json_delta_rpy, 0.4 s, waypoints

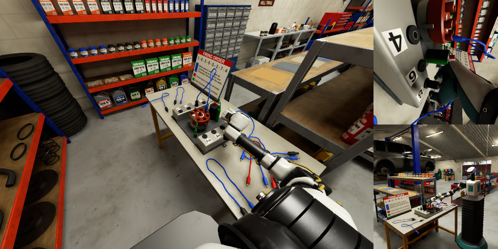R 463 -599 104, 13 -72 -68, 98 17 1, 21, tips 13 22 124, 15 72 125, 7 44 67, -10 41 58, -22 40 53. Base. Head -30 42. Camera 76 -48 651, 62 -37 -69, -50 -87 1

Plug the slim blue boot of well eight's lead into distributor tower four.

{"arm": {"position": {"x": -5.6, "y": 29.8, "z": 38.2}, "thumb": {"thumb_x": 2.2, "thumb_y": -0.2, "thumb_z": 0.9}, "index": {"index_x": 0.4, "index_y": -0.9, "index_z": 0.5}, "middle": {"middle_x": -1.0, "middle_y": 0.0, "middle_z": 6.9}, "ring": {"ring_x": 0.0, "ring_y": -0.9, "ring_z": 7.6}, "little": {"little_x": 0.2, "little_y": -0.5, "little_z": 4.8}}}
